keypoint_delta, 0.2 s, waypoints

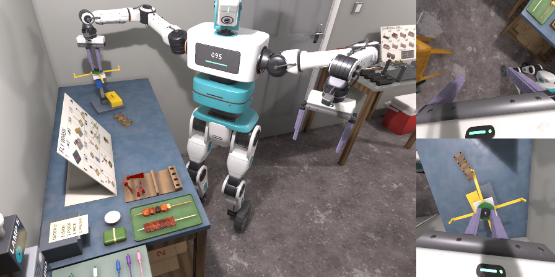R -573 630 1423, 0 100 0, -100 0 -7, 27. L 385 546 723, 0 100 0, -89 0 45, 128. Base. Camera 871, 3 60 80, 100 -5 0

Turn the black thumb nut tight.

R500501500490500480509500520 L500500500
